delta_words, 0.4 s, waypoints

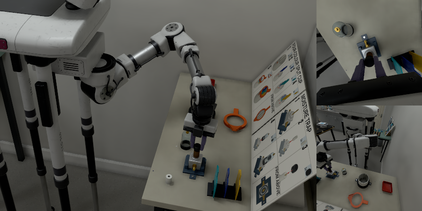R 184 928 1021, 0 100 1, 94 1 -33, 25. Base. Camera 1037, 3 59 80, 100 -4 0

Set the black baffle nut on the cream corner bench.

R right 10 up 18 away 8 close 25 B500500500
